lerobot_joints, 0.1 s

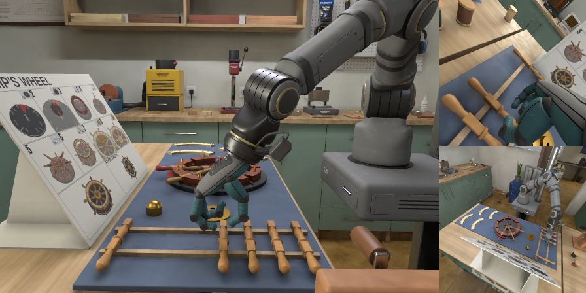R joints -72 45 -37 89 12 35 38, 448 339 36, -20 0 -98, 98 1 -20, 8, tips 15 25 90, 15 54 91, 5 36 62. Torso joints 579. Base. Camera 450 808 268, 1 -98 -21, -100 -2 1
{"j1.pos": -72.2, "j2.pos": 44.7, "j3.pos": -37.2, "j4.pos": 88.7, "j5.pos": 12.4, "j6.pos": 35.1, "j7.pos": 38.3, "grip.pos": 10, "thumb_x.pos": 14.8, "thumb_y.pos": 24.8, "thumb_z.pos": 89.9, "index_x.pos": 14.7, "index_y.pos": 54.4, "index_z.pos": 91.3, "middle_x.pos": 4.8, "middle_y.pos": 36.2, "middle_z.pos": 62.4, "t1.pos": 578.9, "forward.pos": 0.0, "left.pos": 0.0, "turn_left.pos": 0.0}

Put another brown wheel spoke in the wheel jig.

{"j1.pos": -71.6, "j2.pos": 46.4, "j3.pos": -36.3, "j4.pos": 89.0, "j5.pos": 12.9, "j6.pos": 33.1, "j7.pos": 38.5, "grip.pos": 10, "thumb_x.pos": 14.8, "thumb_y.pos": 24.7, "thumb_z.pos": 89.9, "index_x.pos": 14.7, "index_y.pos": 54.3, "index_z.pos": 91.3, "middle_x.pos": 4.7, "middle_y.pos": 36.3, "middle_z.pos": 62.6, "t1.pos": 578.9, "forward.pos": 0.0, "left.pos": 0.0, "turn_left.pos": 0.0}
